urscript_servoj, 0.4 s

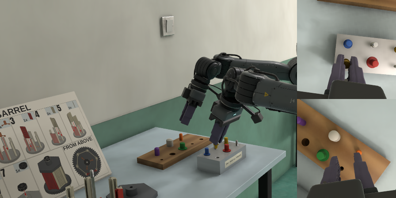R joints 4 7 -4 99 -48 -71 36, 513 -177 107, 42 14 -90, 31 -95 -1, 27. L joints -5 13 -31 114 -32 -76 36, 382 32 108, 36 -22 -91, -52 -86 1, 11. Torso joints 547. Base. Camera 289 1142 490, 26 -94 -21, -97 -25 -7
servoj([0.0743, 0.1273, -0.0625, 1.7317, -0.8299, -1.2420, 0.6336]) # right
rq_move(183) # right
servoj([-0.0814, 0.2220, -0.5423, 1.9854, -0.5543, -1.3233, 0.6240]) # left
rq_move(226) # left
set_torso([0.547])
set_base([0.000, 0.000, 0.0000])

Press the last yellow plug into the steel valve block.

servoj([0.0867, 0.2131, -0.1845, 1.6621, -0.5876, -1.2349, 0.7146]) # right
servoj([-0.0620, 0.2571, -0.5891, 1.9512, -0.5219, -1.2967, 0.6296]) # left
rq_move(255) # left
set_base([0.000, 0.000, 0.0001])
